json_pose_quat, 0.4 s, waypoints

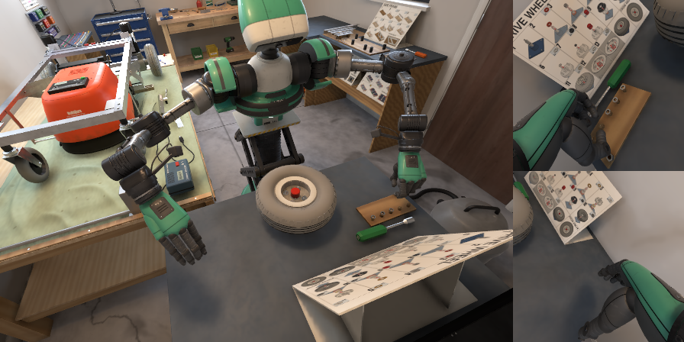R 584 -435 193, 0 0 -100, 89 46 0, 95, tips 15 -8 124, 21 102 126, 4 102 125, -12 103 122, -27 100 104. L 585 218 68, 1 -1 -100, -88 47 -1, 12, tips 18 -27 106, 18 -66 108, 6 -43 74, -10 -41 66, -21 -39 59. Base. Camera 939 -349 690, -70 20 -69, 34 94 -7
{"right": {"position": [0.584, -0.435, 0.193], "rotation": [0.000, 0.519, 0.855, 0.001], "gripper": 0.095, "thumb": [0.015, -0.008, 0.124], "index": [0.021, 0.102, 0.126], "middle": [0.004, 0.102, 0.125], "ring": [-0.012, 0.103, 0.122], "little": [-0.027, 0.100, 0.104]}, "left": {"position": [0.585, 0.218, 0.068], "rotation": [0.003, -0.515, 0.857, -0.006], "gripper": 0.012, "thumb": [0.018, -0.027, 0.106], "index": [0.018, -0.066, 0.108], "middle": [0.006, -0.043, 0.074], "ring": [-0.010, -0.041, 0.066], "little": [-0.021, -0.039, 0.059]}, "base": [0.000, 0.000, 0.000]}

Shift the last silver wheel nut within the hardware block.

{"right": {"position": [0.583, -0.436, 0.194], "thumb": [0.015, -0.009, 0.124], "index": [0.021, 0.102, 0.125], "little": [-0.028, 0.102, 0.104]}, "left": {"position": [0.568, 0.265, 0.042], "rotation": [0.003, -0.530, 0.848, -0.007]}}
